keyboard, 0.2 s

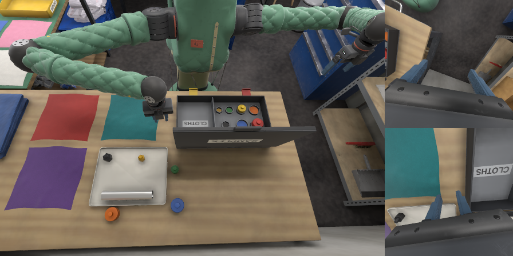R -106 707 369, 1 100 0, 99 -1 17, 34. L 659 591 568, 0 100 0, 98 0 22, 100. Base. Camera 825, 4 91 42, 100 -4 0

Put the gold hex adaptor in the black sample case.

R> a42 s10 q1
